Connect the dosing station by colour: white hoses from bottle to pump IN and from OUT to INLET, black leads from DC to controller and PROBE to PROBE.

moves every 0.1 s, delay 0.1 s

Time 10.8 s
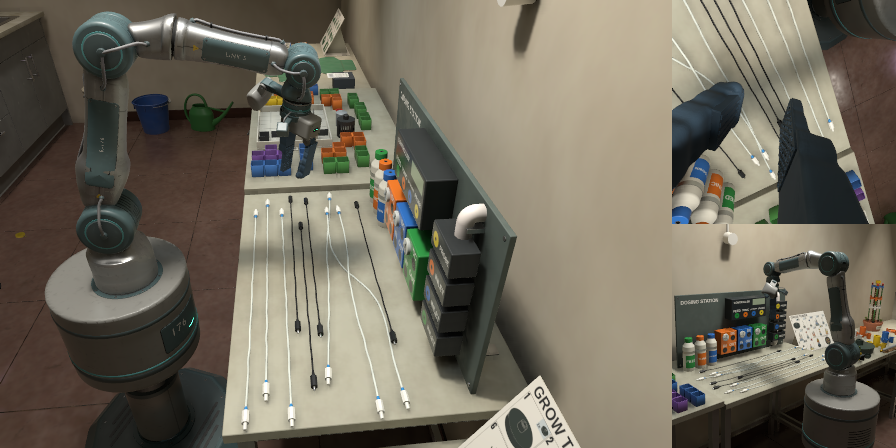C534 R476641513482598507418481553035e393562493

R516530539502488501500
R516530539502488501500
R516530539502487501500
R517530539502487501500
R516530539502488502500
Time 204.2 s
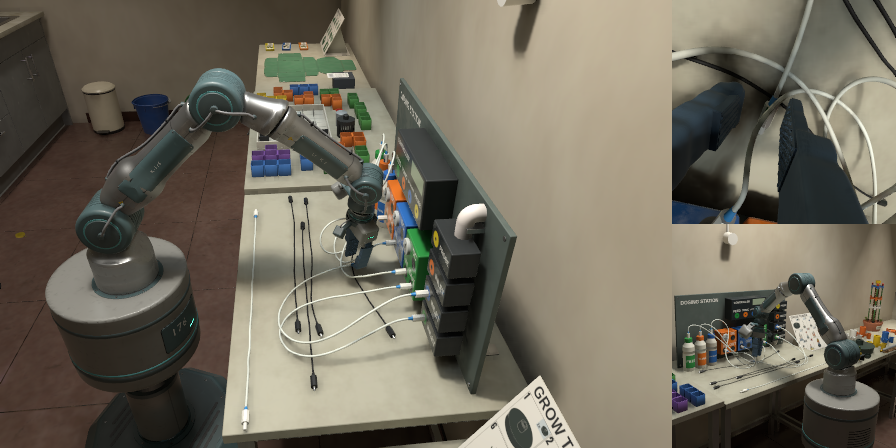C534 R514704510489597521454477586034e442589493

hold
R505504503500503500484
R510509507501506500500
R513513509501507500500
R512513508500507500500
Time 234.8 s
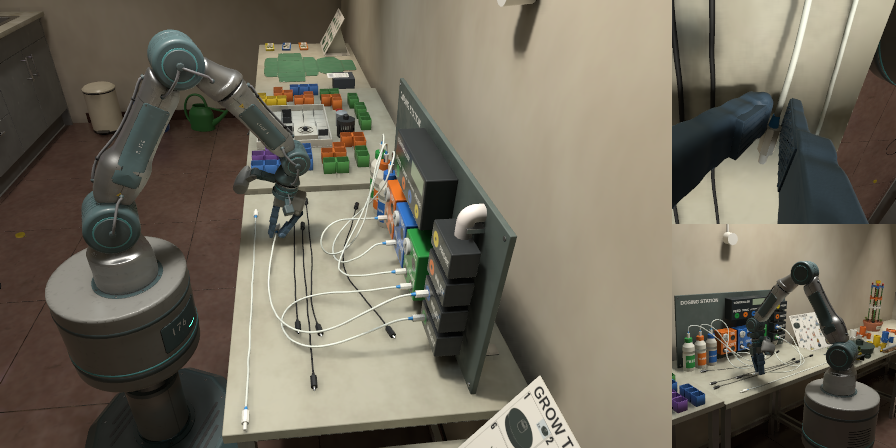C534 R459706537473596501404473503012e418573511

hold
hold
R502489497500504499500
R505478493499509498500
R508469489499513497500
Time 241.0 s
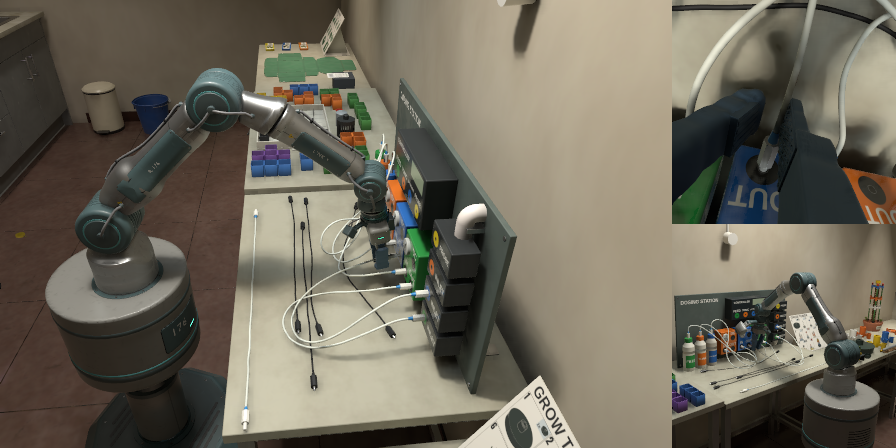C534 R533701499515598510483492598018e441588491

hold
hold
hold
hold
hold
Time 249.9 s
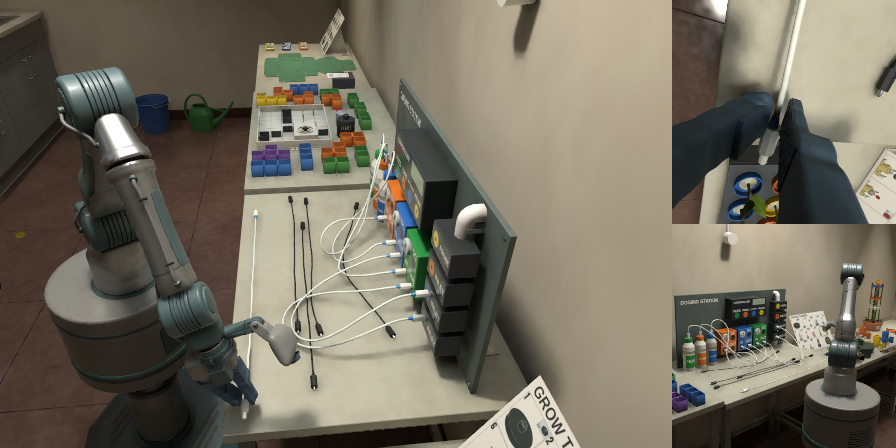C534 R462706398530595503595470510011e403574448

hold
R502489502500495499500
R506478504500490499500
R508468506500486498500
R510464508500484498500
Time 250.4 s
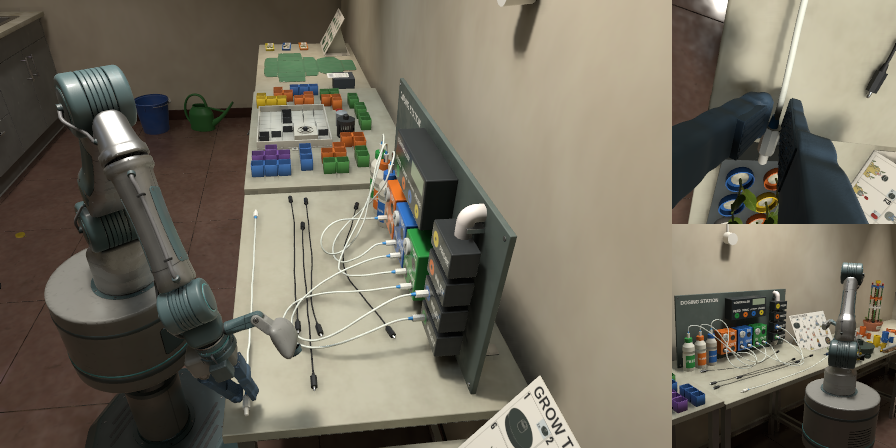C534 R463702399530595506594469517011e402573449

R512463509500483498500
R515463510500482498500
R516464511500482498500
R517465513500482498500
R519467515500482498500
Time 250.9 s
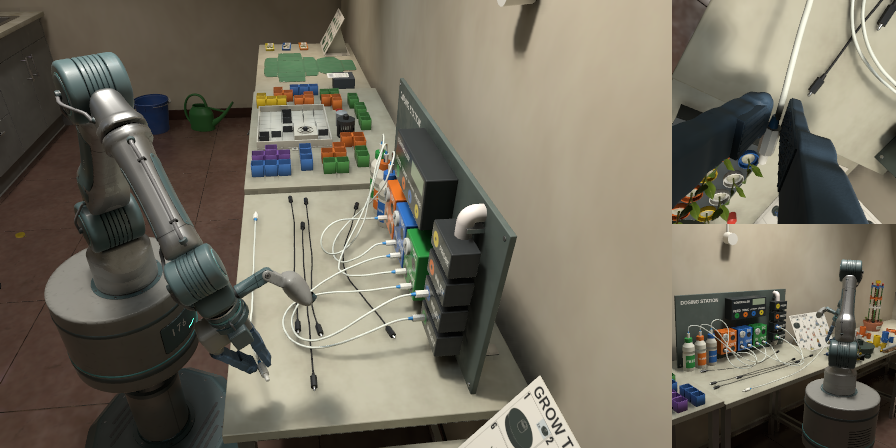C534 R471682403530594515582466546011e399570455

R522468515499483498500
R524471517499483498500
R525473518499482499500
R526476519500482499500
R528479520500483499500
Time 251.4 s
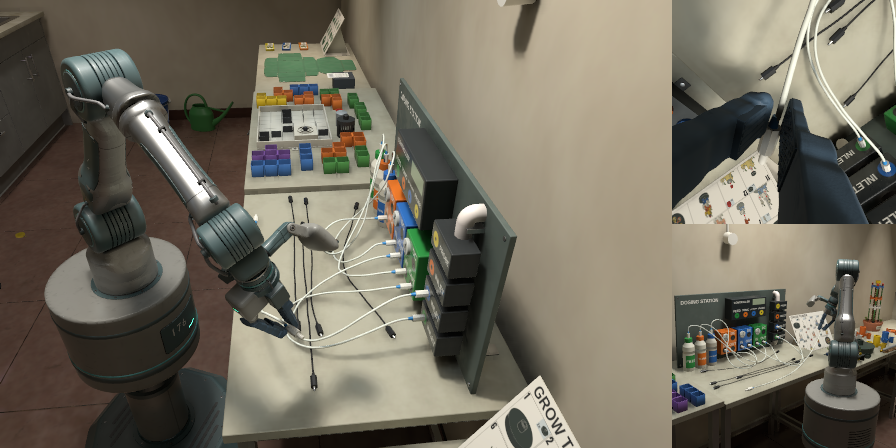C534 R483666411526594522561466571011e403570458

R530481521499483498500
R531484523499482498500
R531487523499482499500
R532489523498483499500
R533491524498483499500
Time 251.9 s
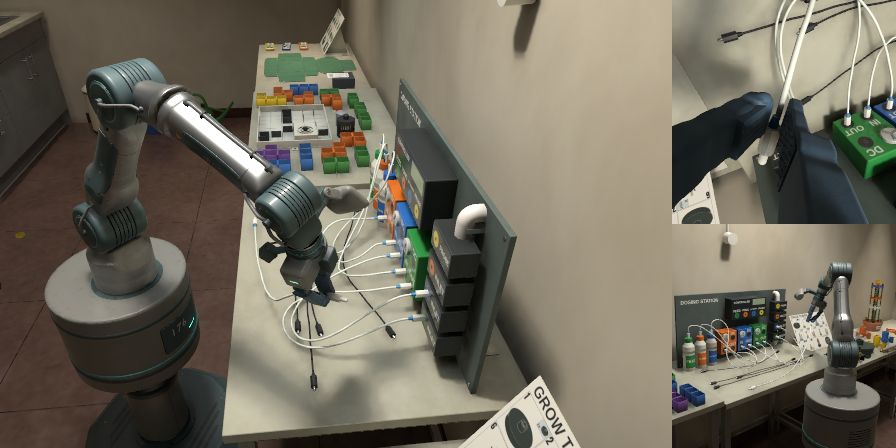C534 R502657423518594528531467589011e416576458

R533493525499482499500
R534496524499482499500
R534497523498483499500
R531498522498485500500
R528501519499487500500
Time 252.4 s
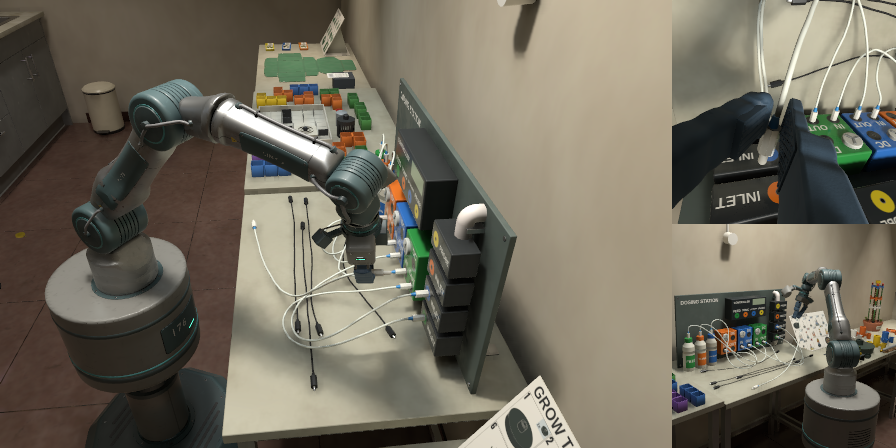C534 R520654433509595530502470595011e430584459

R526505515500492499500
R524508511500496499500
R519509508
R514509505
R507505503
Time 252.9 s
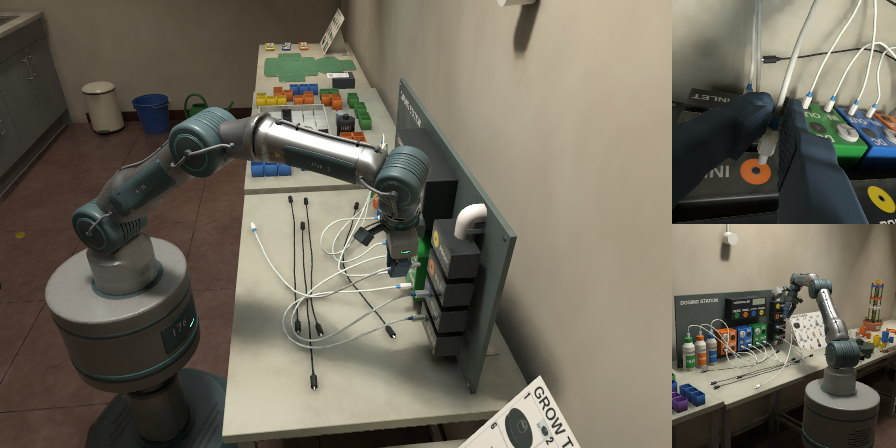C534 R534658440505595529489471595011e443597459

hold
hold
hold
hold
hold
hold
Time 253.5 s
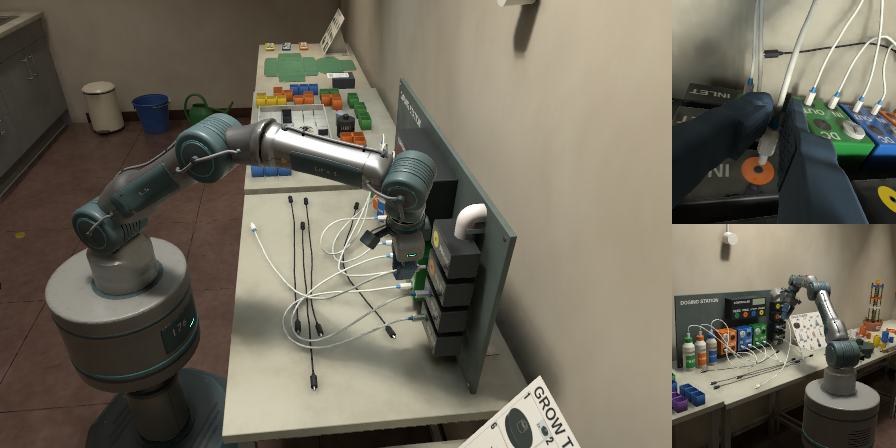C534 R537660441506595530489471595011e445599459

R498499500
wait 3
R501499501
R503499502
R504500502
R504500502500499500500
R504499501
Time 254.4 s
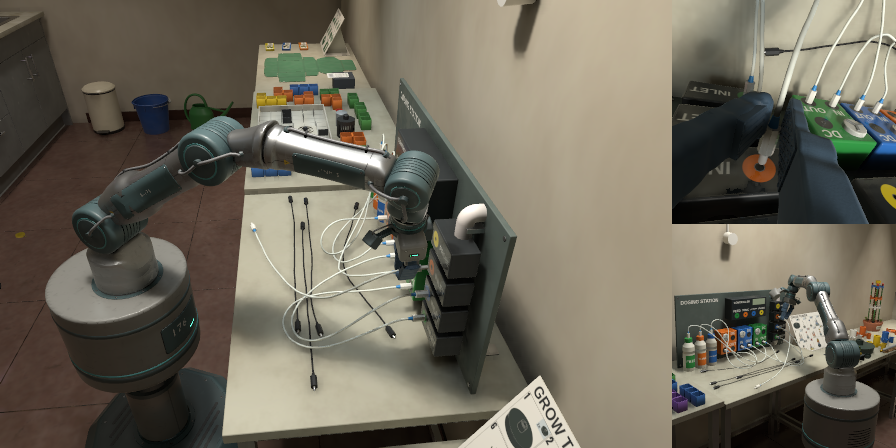C534 R538660441506595529489471595011e446601459

R504498501
R504499501
R504498501
R504498501
R505498501
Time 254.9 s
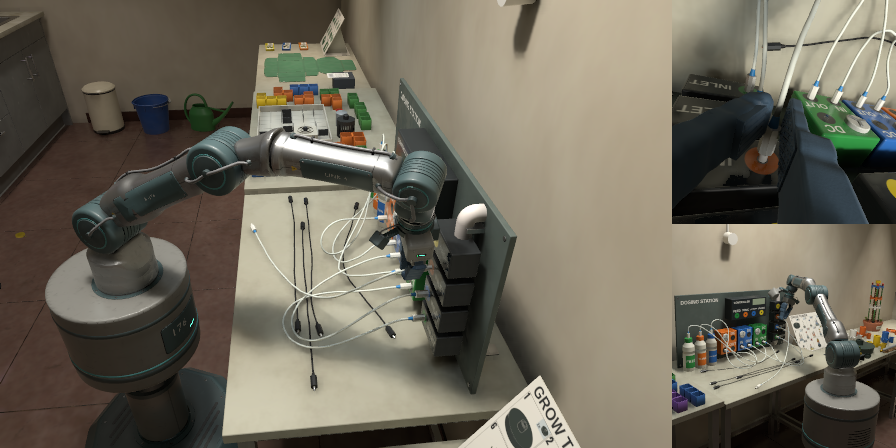C534 R541660441505595530488471595011e450606458

R505498501
hold
hold
R500498501
R499498501499501498510
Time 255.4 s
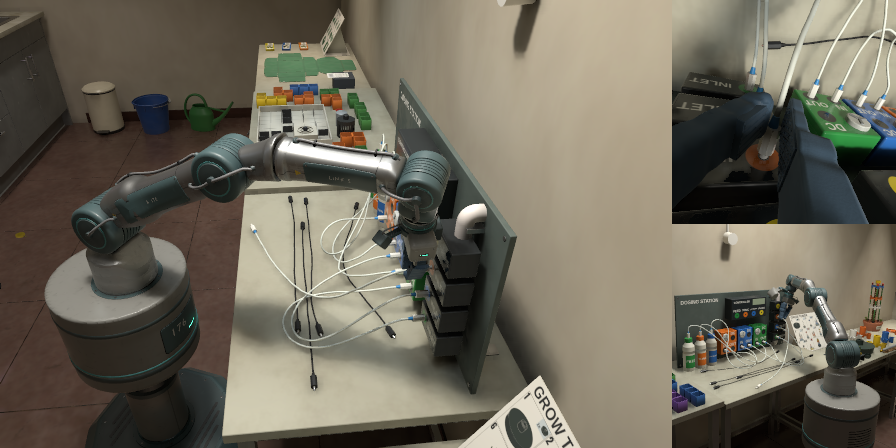C534 R541660441504595530488471595011e451609457

R498498501499500499507
R498498501500500499500
hold
hold
R496501500500500498500
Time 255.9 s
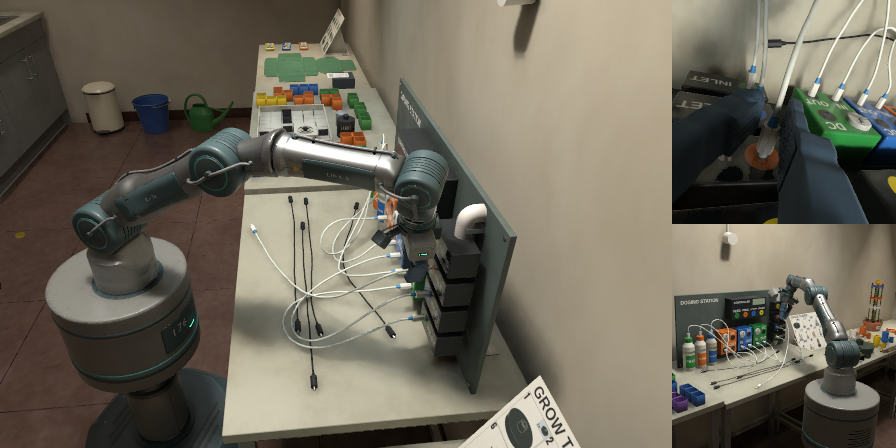C534 R542659441506595529488472595018e450606458

R494503500501499496500
R492503500501499495500
R492503500501499495500
R496502499
R500500497
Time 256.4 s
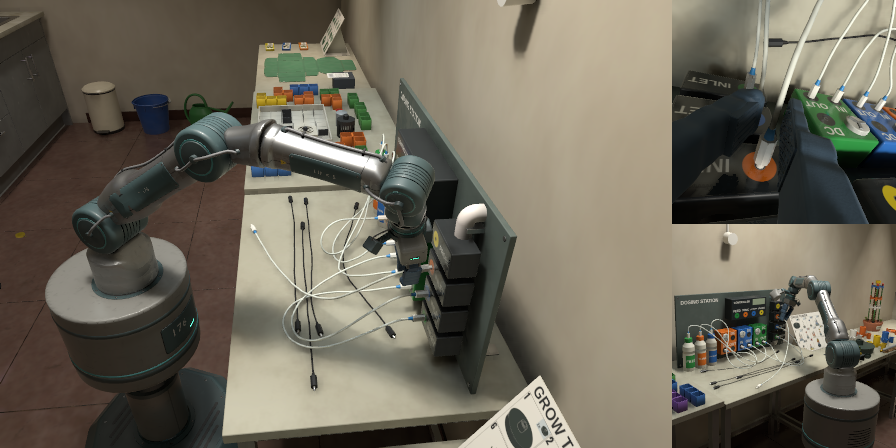C534 R539661441511595531485471595018e444598459

hold
hold
hold
R499499501500500499482
hold
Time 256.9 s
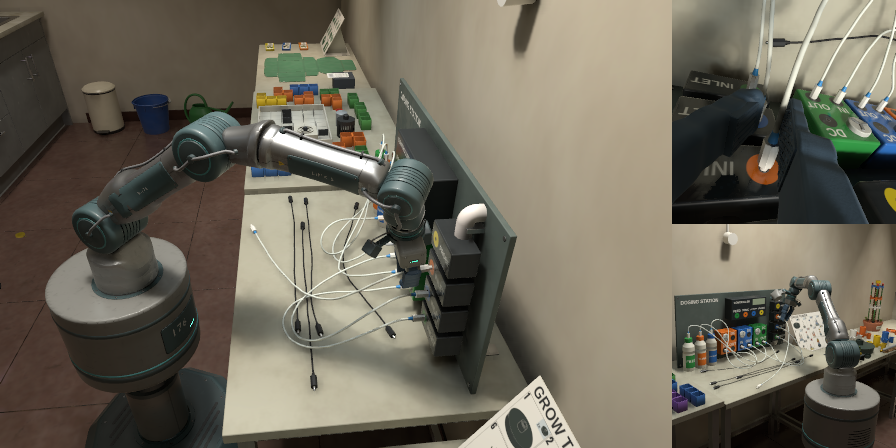C534 R539662440512594531484471594018e444598458

hold
hold
hold
hold
R500498500
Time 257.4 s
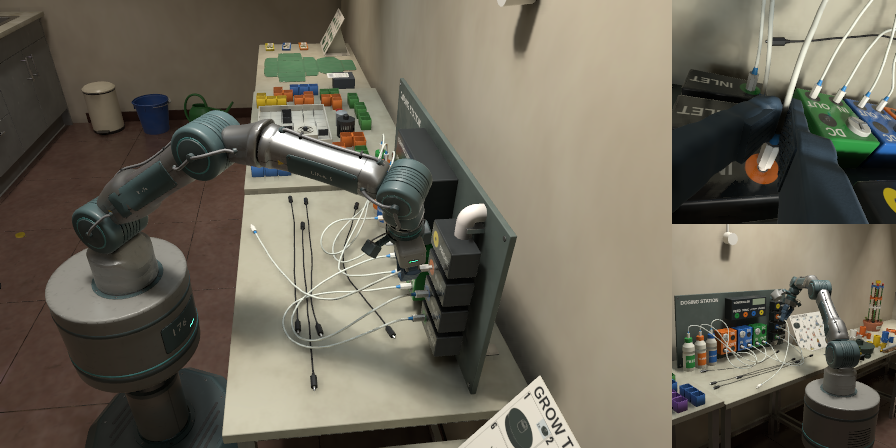C534 R539662440513594531484471594004e443598458

R504497501
R508496501
R512496502
R514497502
R517498503
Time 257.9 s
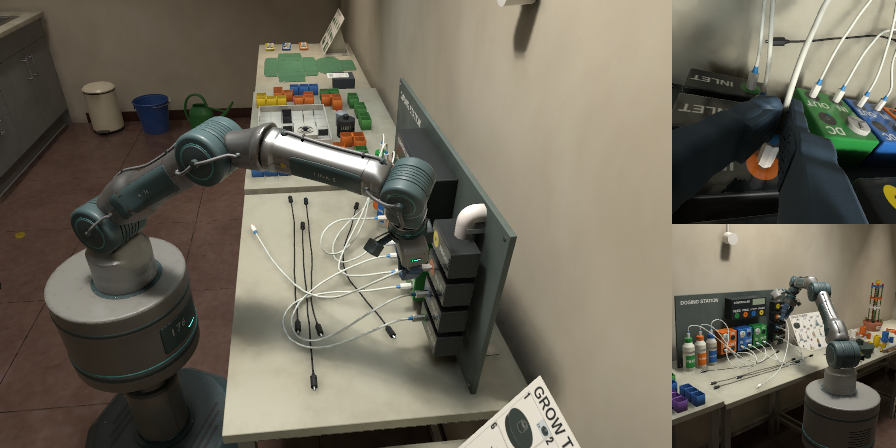C534 R540661440511594531484471594004e446601458

R516499503
hold
R513499502
R509499502
R504499501
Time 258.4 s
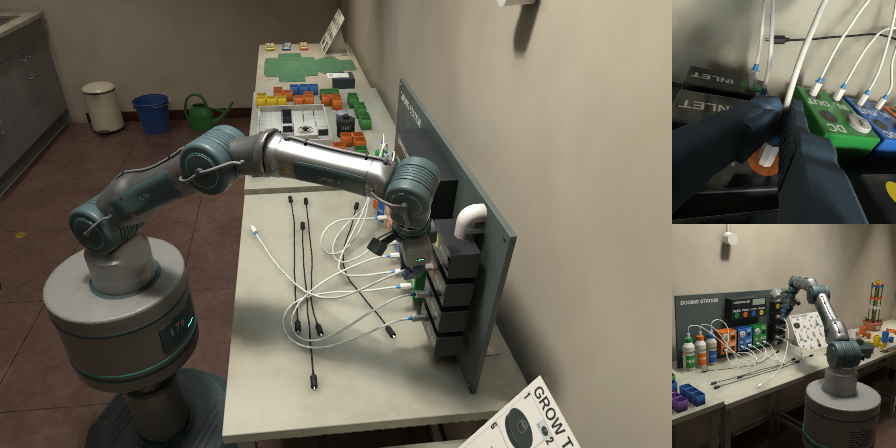C534 R541661440510594531484471594004e448605457

R500500501
R498500501
hold
hold
R499499501500500500513
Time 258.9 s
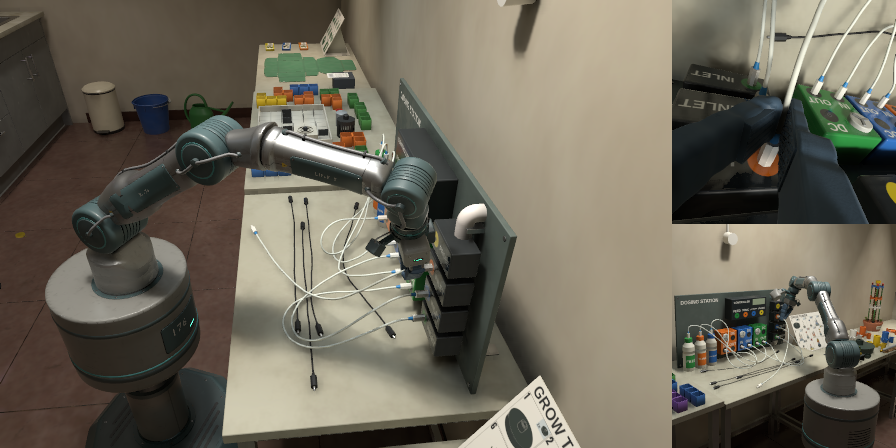C534 R541661440513594531484471594004e445600458

hold
hold
hold
R498498500
R496491497
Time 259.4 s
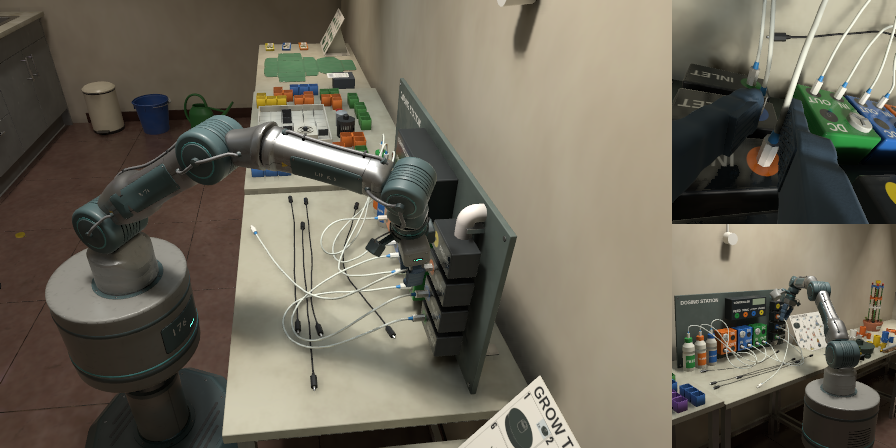C534 R541661441513594531484471594019e445600458

R493483496499500500515
R488479499499499500500
R482481506499496500500
R475489518499491501500
R468496529498487501500
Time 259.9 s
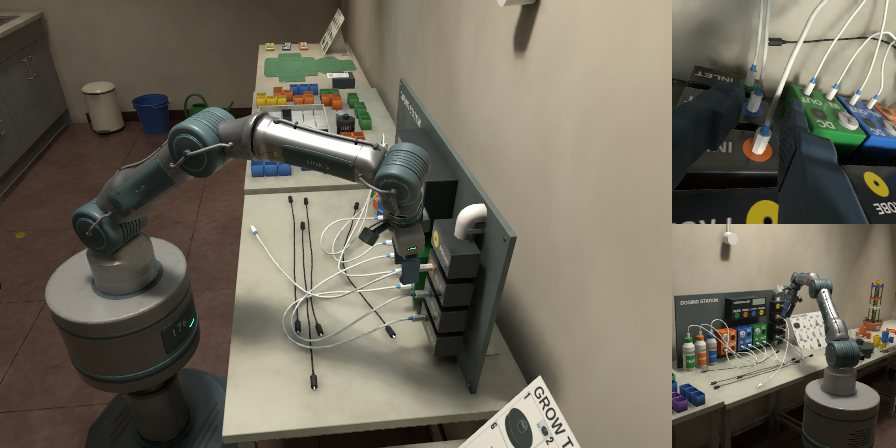C534 R536654440512595530481472594034e441595459

R464501535498484501500
R461501536498483502500
R462503536498482502500
R463504536497482502500
R463506537498482502500
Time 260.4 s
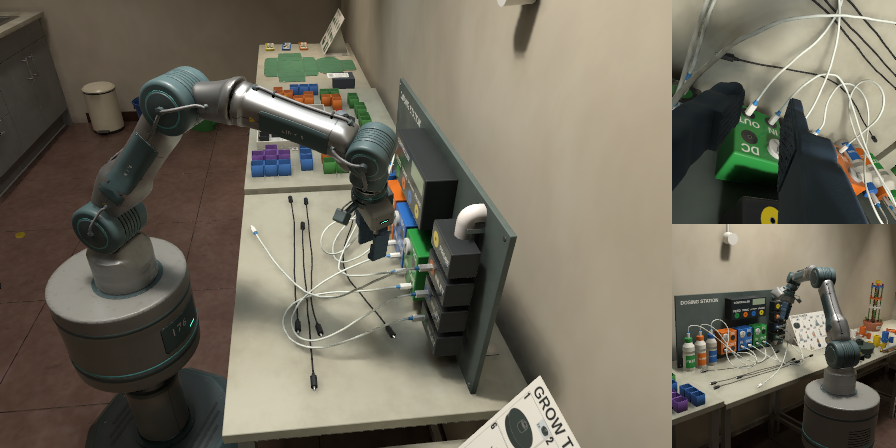C534 R518654459501596529455475586034e428579471

R463507537498482502500
R464507535498482501500
R465508535498482501500
R466510535498482502500
R467511535499482502500
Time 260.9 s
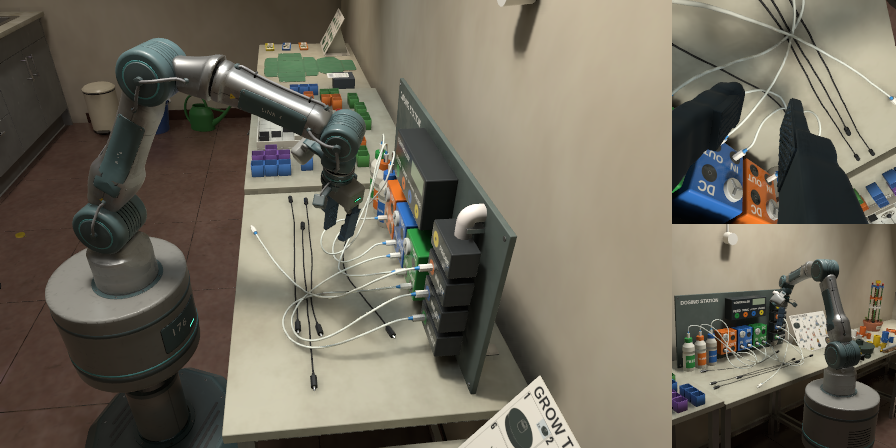C534 R499659479490597522429478566034e415570481

R468511534499483502500
R468512533499483502500
R469513533498482501500
R470514533499482501500
R471515533499482501500
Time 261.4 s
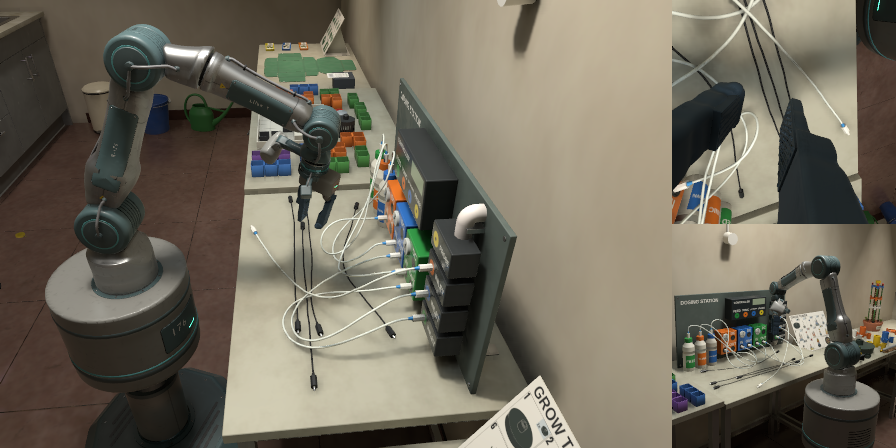C534 R483666499481597514411477539034e407566490

R471516532499482502500
R471516532499483502500
R472517532499483502500
R473517532499482501500
R473517531500482501500
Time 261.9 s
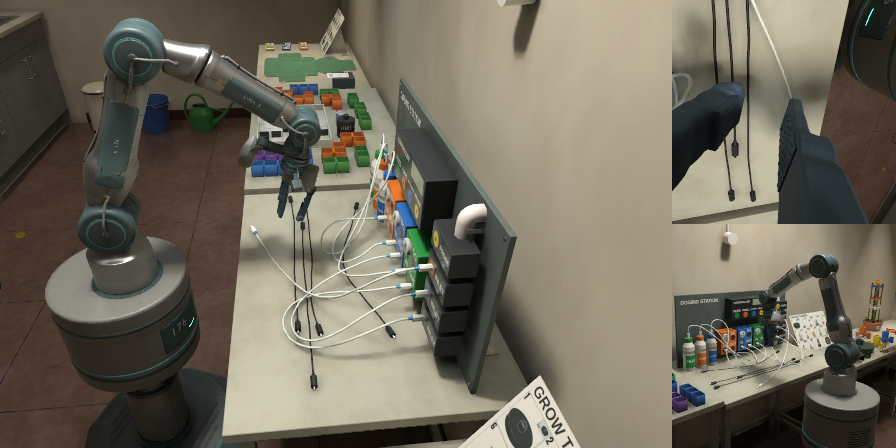C534 R468676517475597503403475508034e404565497

R472516531500483502500
R473517531500483502500
R474518530499483502500
R474518529499483502500
R477518525500484502500
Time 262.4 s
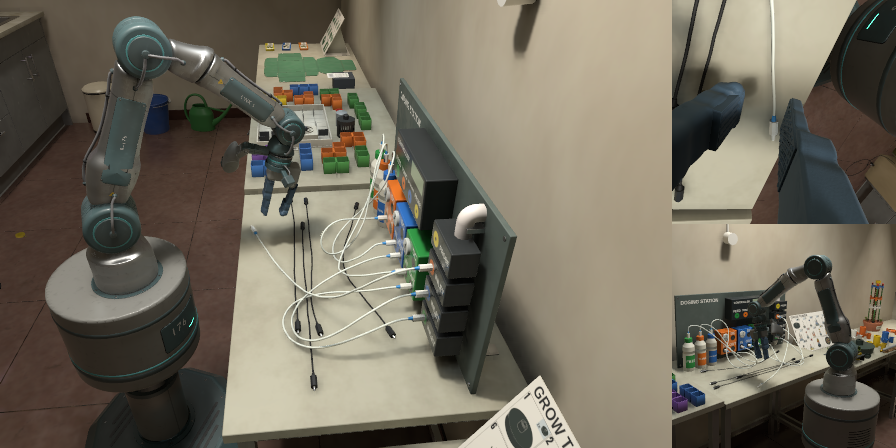C534 R455686535473596492407472476034e404566507

R480519519501487502500
R484522514501492501500
R486524512
R490522507
R494517502
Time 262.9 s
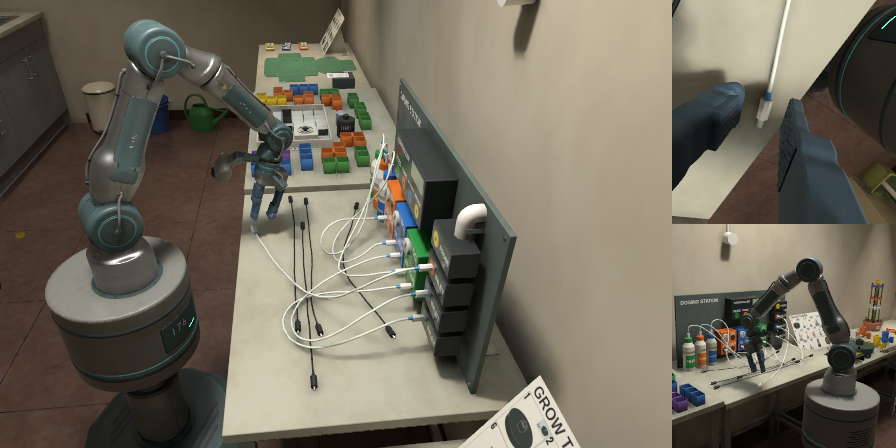C534 R445698546473595487414470458034e407570516

R497509500
R498502500500500500500
R498499499
hold
hold
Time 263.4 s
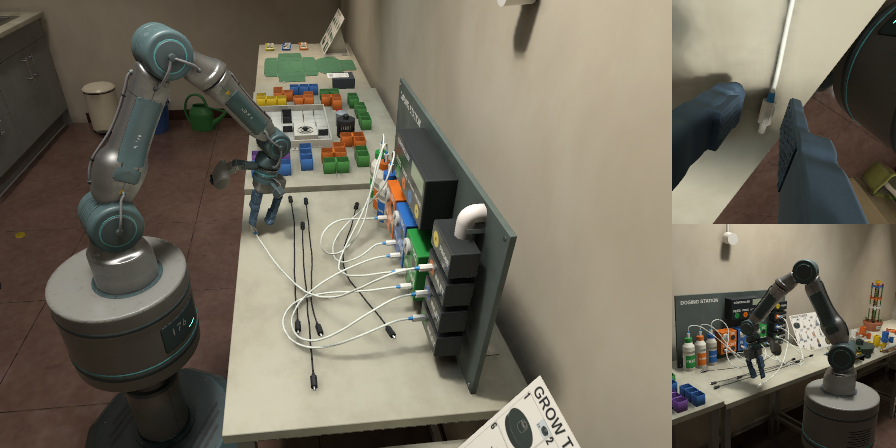C534 R444703547473595487414470458034e409571518

hold
hold
R500498499
hold
R499499499
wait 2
R498508498499500502484
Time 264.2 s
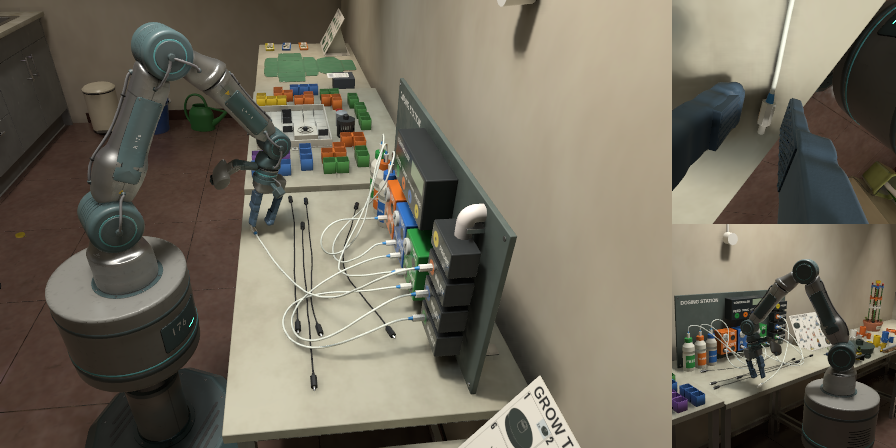C534 R444703547473595487414470458034e409571518

R498517497498501504500
R498518497498501504500
R497514497
R495511497500500500500
R495510498500500500500
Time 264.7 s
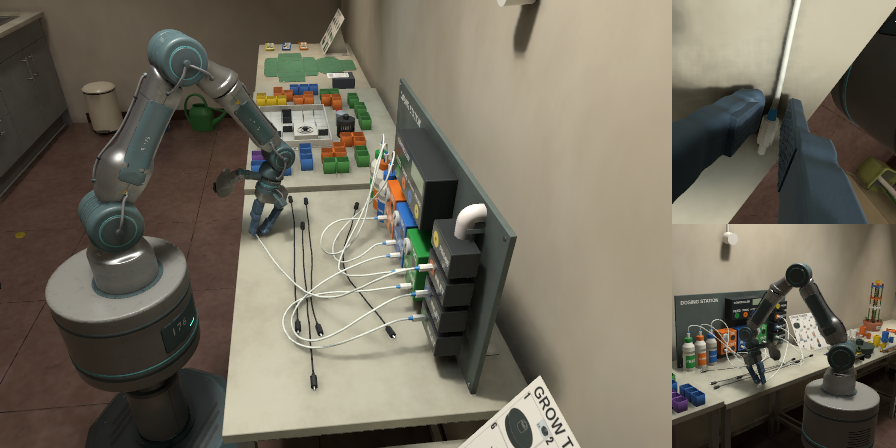C534 R443712546468593485416464460018e416576522

R496508498
R498506499
R497506498500500500483
hold
hold
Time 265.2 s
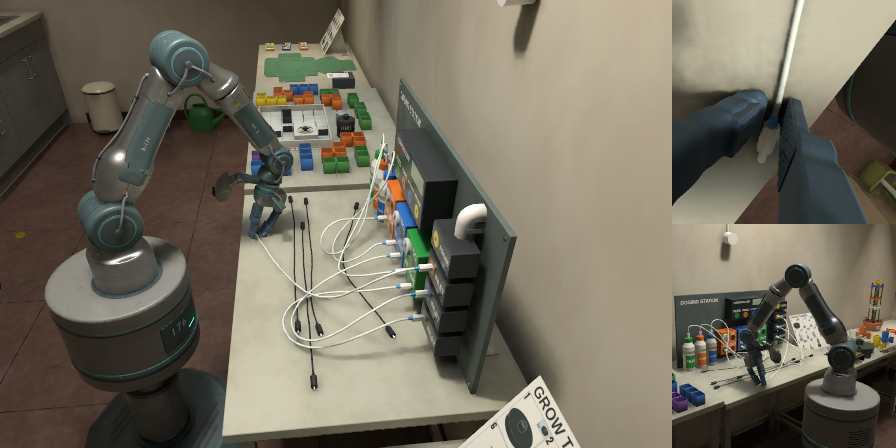C534 R442714546469594485415466459016e416576523

hold
hold
hold
R497498498
R497489498
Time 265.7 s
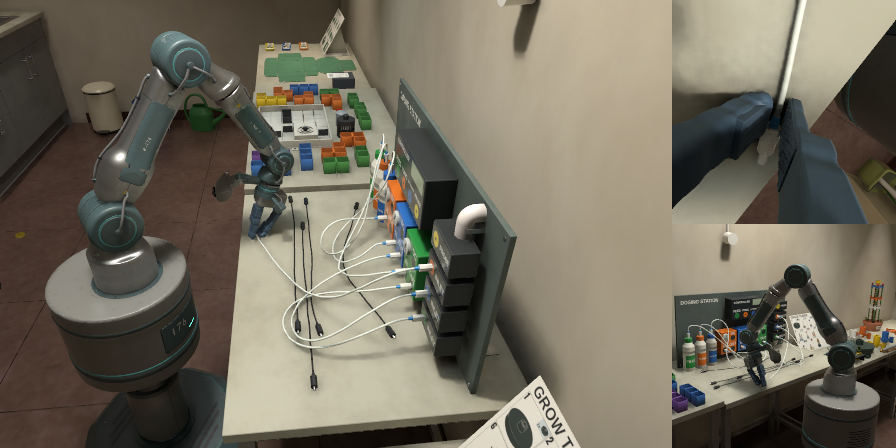C534 R442714546468593485416464460012e417577523

R498481499
R499478499
R499483500
hold
hold
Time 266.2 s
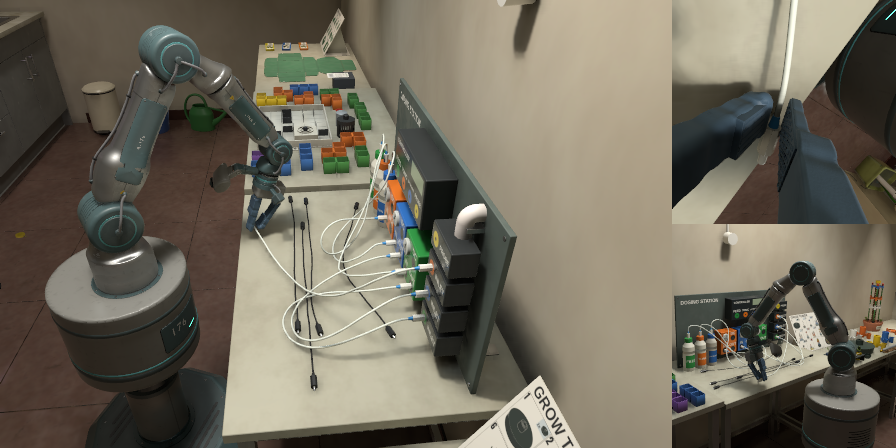C534 R442706545468593485416465460012e412573520

hold
hold
R502488497499505498500
R505477496498511496500
R507471494498515495500
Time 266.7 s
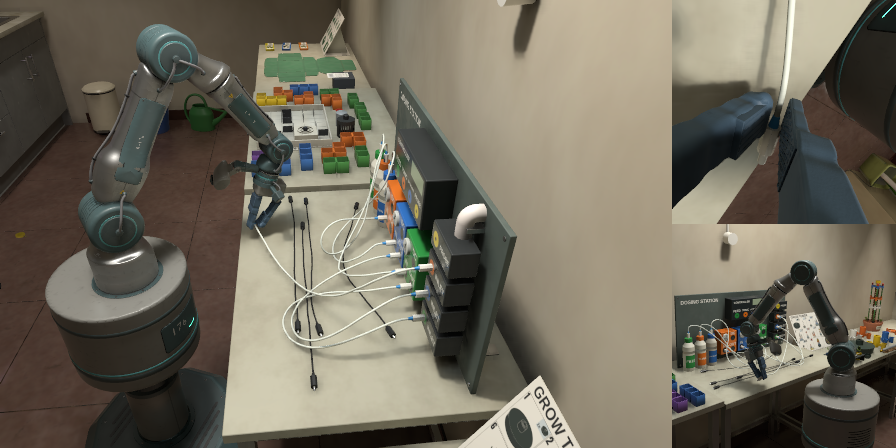C534 R443703545469594485413466465012e411572519

R509469494498516494500
R511468493497517494500
R512468493497517494500
R513470492498517495500
R515471490498517495500
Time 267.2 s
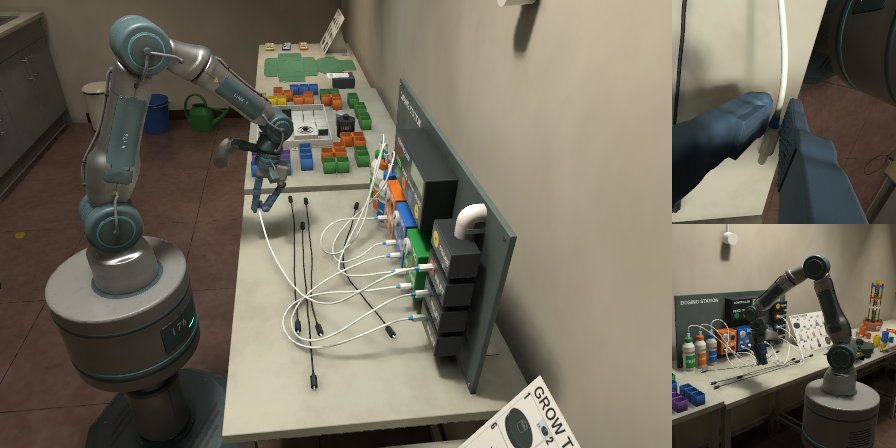C534 R449687541475596490403475496012e401566509

R519474489498517494500
R521477488498517494500
R524483487498518495500
R527490486498518495500
R529499486498517495500
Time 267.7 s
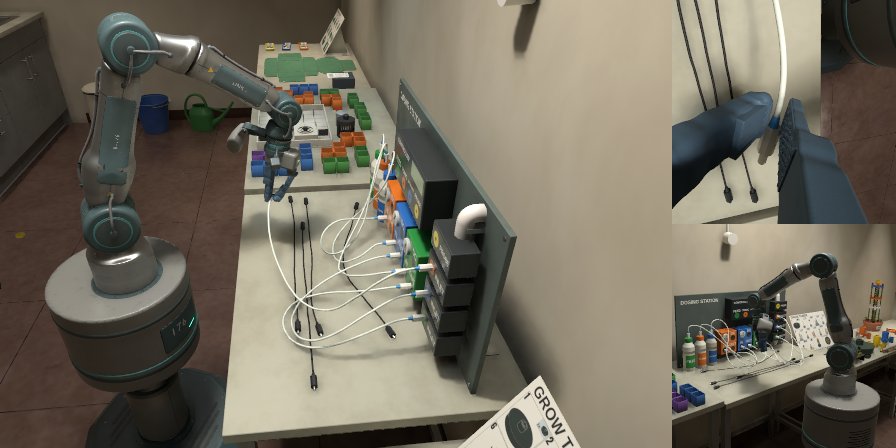C534 R460675535482598494406484529012e398564503

R530504488499517494500
R531507491499517494500
R531508493499517494500
R531508495499517495500
R531508497500518494500
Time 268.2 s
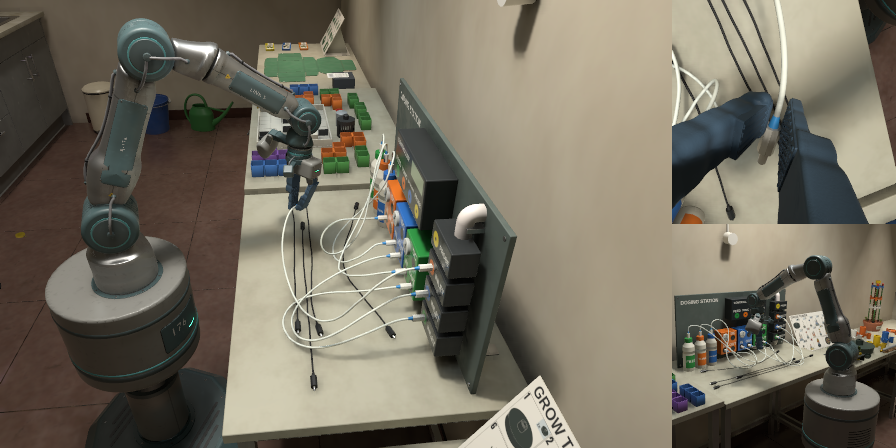C534 R478679529489599496419494559012e406567503

R531509498500518494500
R531509499500518495500
R532509500500517495500
R532509501500517494500
R531509501500518494500
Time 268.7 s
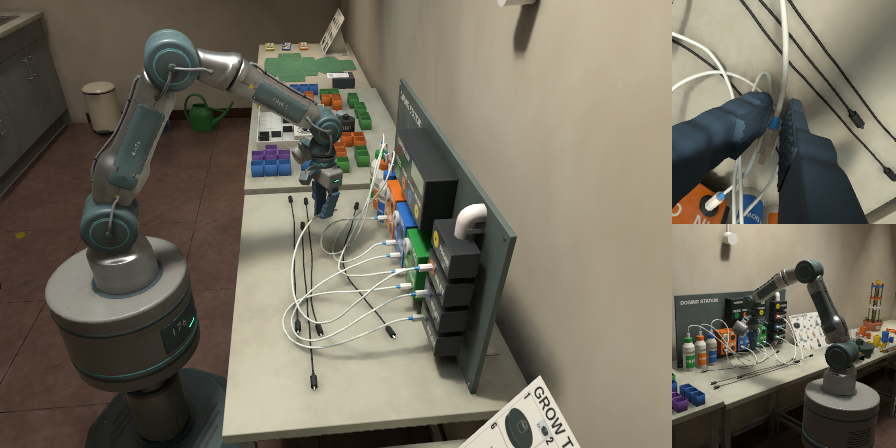C534 R496684528497600497444500583012e417572505

R530509501501518495500
R530510502501517495500
R530510503501517495500
R528510503501516495500
R525510502501514495500
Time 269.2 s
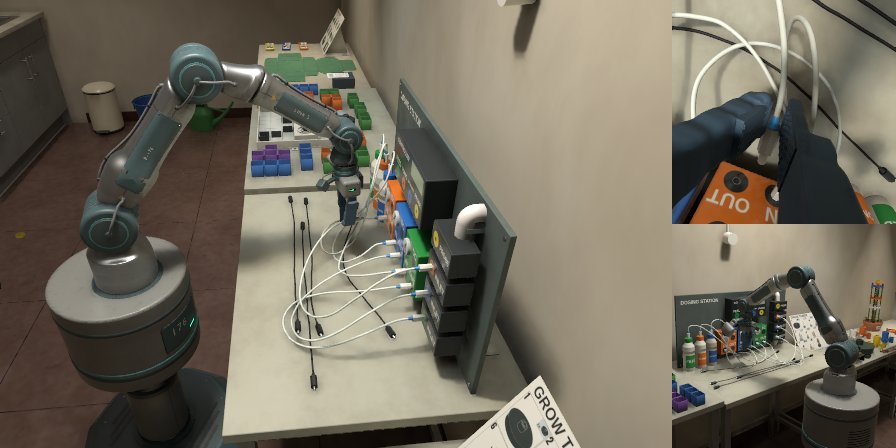C534 R513691529504600498475503597012e428579507

R523512502501509496500
R522513502501504498500
R519513501
R515511501
R507505501
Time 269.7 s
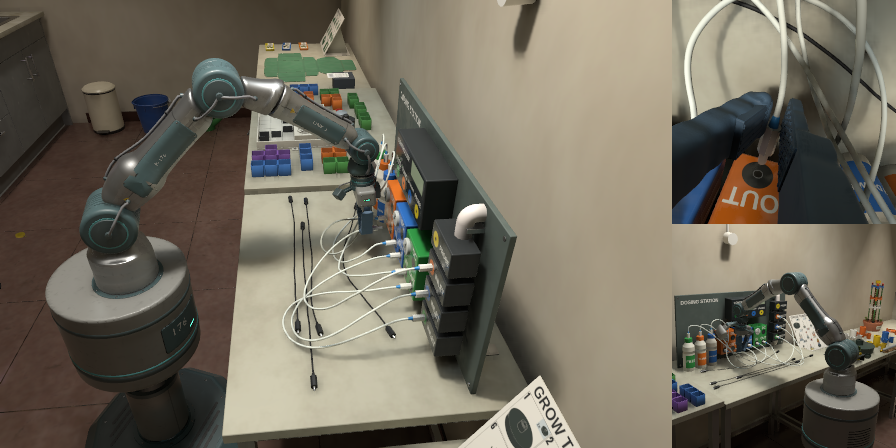C534 R525698530508600498486503599012e438588509

R501500500
hold
hold
R501499500
R504499501500501500500
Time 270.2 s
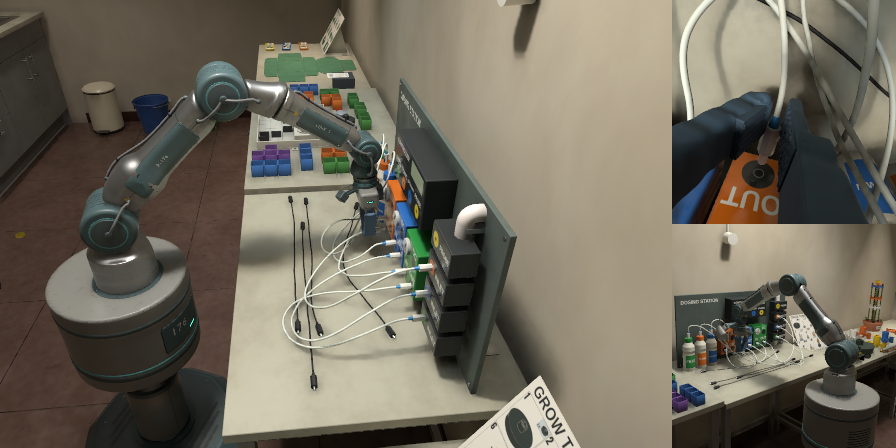C534 R527699530508600498486503599012e440590509

R505498501
R505498501
R505498500
R504499500
R504498500
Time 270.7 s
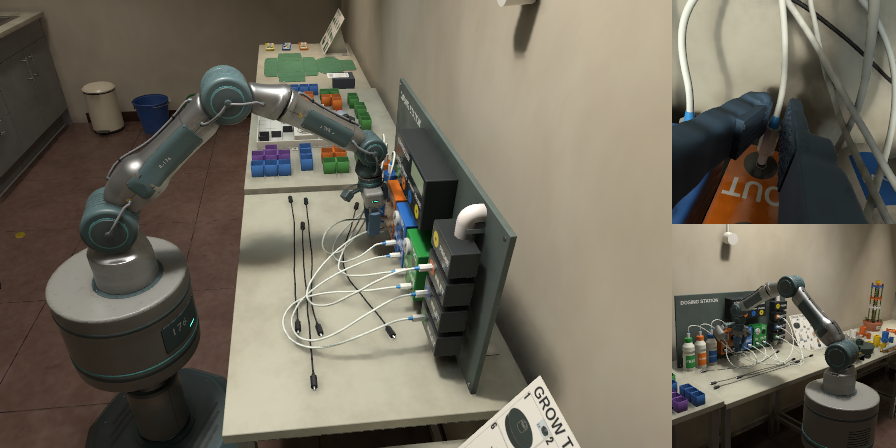C534 R530699530508600498487503599012e442592509

R504497501
R504497500
R506498500
hold
hold
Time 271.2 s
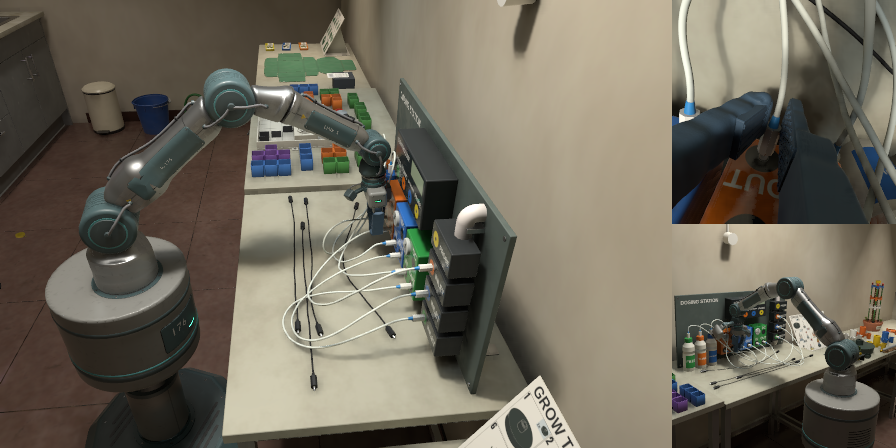C534 R532699531507600498487503599012e444594510

hold
R500498500
R499499500500500499510
R499499500500500499506
hold
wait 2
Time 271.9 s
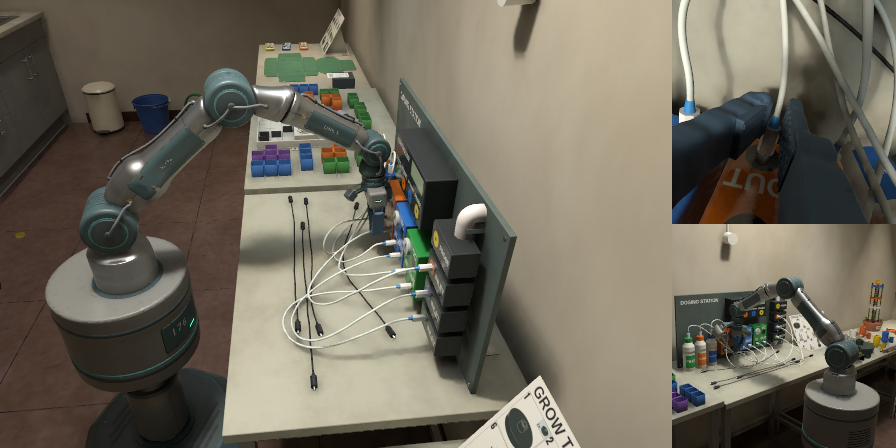C534 R532699531508600498487503599012e444593510

hold
R498499499
R496500498501499498500
R494501498501498496500
R492502498501498495500
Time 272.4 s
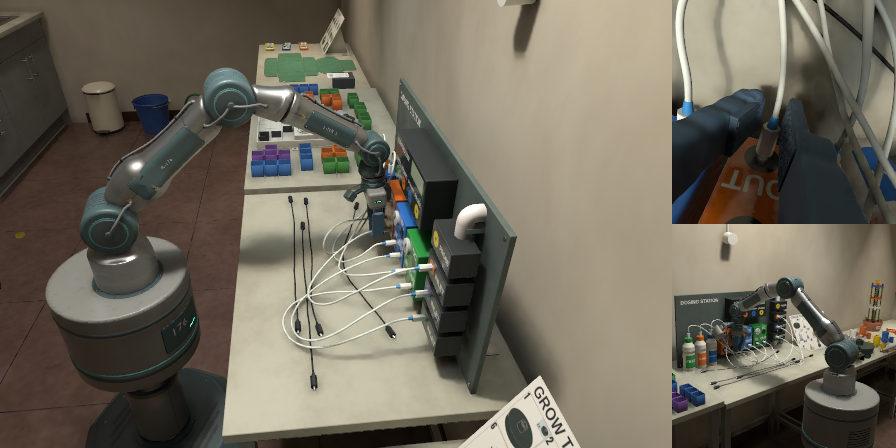C534 R532700531509600499486503599018e443593510

R492502498501498495500
R496500497
R500499496
R501498497
hold
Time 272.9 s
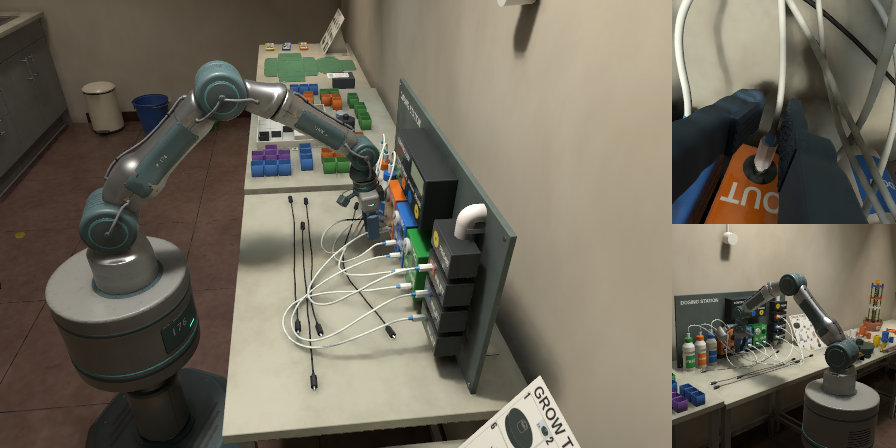C534 R530701530515599500484503599018e440589509

R499498499500500499500
R499498499500500499482
hold
hold
hold
